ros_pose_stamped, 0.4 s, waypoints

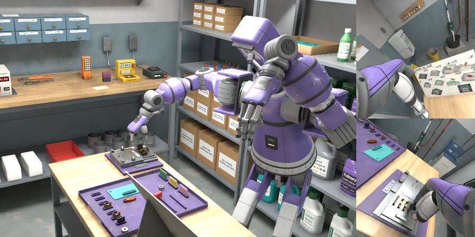R 187 -573 74, -13 6 -99, 90 -42 -14, 12, tips 15 27 124, 15 64 125, 6 44 63, -11 42 56. L 569 123 454, 0 0 -100, -100 0 0, 96, tips 15 12 123, 21 -106 124, 4 -106 125, -13 -107 122. Base. Camera 1483 503 834, -78 -52 -35, -57 82 4
right_pose: {position: {x: 0.1874, y: -0.5729, z: 0.0736}, orientation: {x: -0.842, y: -0.534, z: 0.038, w: 0.060}}
right_gripper: {position: 0.0121}
right_thumb: {thumb_x: 0.0152, thumb_y: 0.0271, thumb_z: 0.1239}
right_index: {index_x: 0.0151, index_y: 0.0641, index_z: 0.1251}
right_middle: {middle_x: 0.0062, middle_y: 0.0443, middle_z: 0.0634}
right_ring: {ring_x: -0.0107, ring_y: 0.0424, ring_z: 0.0561}
left_pose: {position: {x: 0.5685, y: 0.1233, z: 0.4542}, orientation: {x: 0.706, y: -0.708, z: 0.001, w: 0.002}}
left_gripper: {position: 0.0960}
left_thumb: {thumb_x: 0.0151, thumb_y: 0.0120, thumb_z: 0.1231}
left_index: {index_x: 0.0211, index_y: -0.1057, index_z: 0.1242}
left_middle: {middle_x: 0.0040, middle_y: -0.1062, middle_z: 0.1253}
left_ring: {ring_x: -0.0125, ring_y: -0.1069, ring_z: 0.1215}
base: {forward: 0.0000, left: 0.0000, turn_left: 0.000}

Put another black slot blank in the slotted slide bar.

right_pose: {position: {x: 0.1889, y: -0.5717, z: 0.0657}, orientation: {x: -0.845, y: -0.530, z: 0.037, w: 0.060}}
right_gripper: {position: 0.0000}
right_thumb: {thumb_x: 0.0166, thumb_y: 0.0471, thumb_z: 0.1179}
right_index: {index_x: 0.0184, index_y: 0.0441, index_z: 0.1182}
right_middle: {middle_x: 0.0061, middle_y: 0.0443, middle_z: 0.0634}
right_ring: {ring_x: -0.0107, ring_y: 0.0425, ring_z: 0.0560}
left_pose: {position: {x: 0.5688, y: 0.1230, z: 0.4545}, orientation: {x: 0.707, y: -0.708, z: 0.001, w: 0.002}}
base: {forward: -0.0001, left: -0.0001, turn_left: 0.000}
